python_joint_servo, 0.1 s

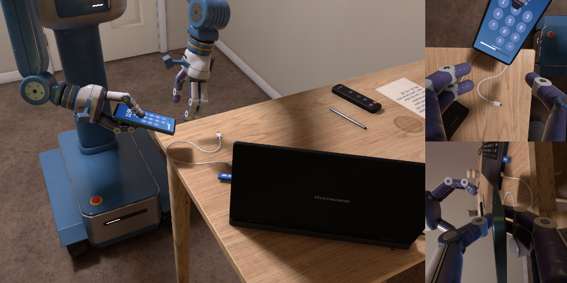R joints 125 -9 105 118 -66 11, 608 13 110, 44 84 -32, -1 -35 -94, 3, tips 0 -8 145, 12 11 146, -12 12 146. L joints 132 -5 76 24 -54 -12, 637 122 126, 3 -28 -96, -100 3 -4, 72, tips 0 50 146, 12 -41 144, -12 -37 139. Torso joints 651. Camera 1412 -195 705, -69 35 -63, 44 90 3
right.servo_j([2.181, -0.152, 1.831, 2.068, -1.150, 0.193])
right.gripper.move(0.003)
right.move_thumb(0.000, -0.008, 0.145)
right.move_index(0.012, 0.011, 0.146)
right.move_middle(-0.012, 0.012, 0.146)
left.servo_j([2.306, -0.087, 1.331, 0.422, -0.948, -0.216])
left.gripper.move(0.072)
left.move_thumb(0.000, 0.050, 0.146)
left.move_index(0.012, -0.041, 0.144)
left.move_middle(-0.012, -0.037, 0.139)
torso.move(0.651)

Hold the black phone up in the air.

right.servo_j([2.151, -0.137, 1.820, 2.075, -1.194, 0.183])
right.gripper.move(0.000)
right.move_thumb(0.000, 0.015, 0.131)
right.move_index(0.012, -0.006, 0.138)
right.move_middle(-0.012, -0.006, 0.138)
left.servo_j([2.309, -0.069, 1.336, 0.349, -0.924, -0.029])
left.gripper.move(0.055)
left.move_thumb(0.000, 0.042, 0.140)
left.move_index(0.012, -0.030, 0.131)
left.move_middle(-0.012, -0.026, 0.130)
